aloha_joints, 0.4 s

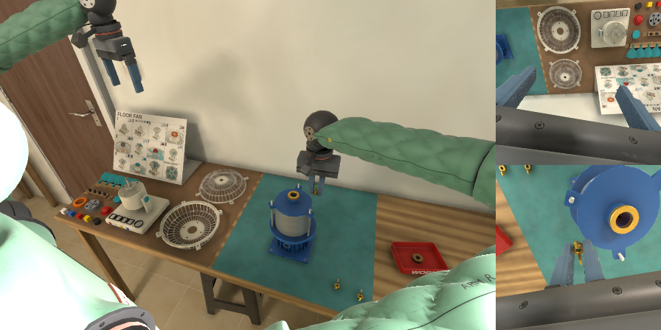R joints 106 45 -108 115 -82 80 -125, 693 -154 1020, 0 0 -100, -23 97 0, 14. L joints 138 69 -102 124 123 -107 54, 517 350 1334, 0 0 -100, 8 100 0, 110. Torso joints 667. Base. Camera 108 -363 1571, 64 49 -59, 56 -82 -8
[2.406, 1.199, -1.785, 2.161, 2.138, -1.862, 0.939, 1.00, 1.851, 0.780, -1.879, 2.012, -1.440, 1.391, -2.180, 0.13, 0.667, 0.000, 0.000, 0.000]

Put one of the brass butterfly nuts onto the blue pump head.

[2.409, 1.197, -1.783, 2.163, 2.143, -1.863, 0.944, 1.00, 1.835, 0.657, -1.860, 1.928, -1.427, 1.376, -2.133, 0.06, 0.665, 0.000, 0.000, -0.001]
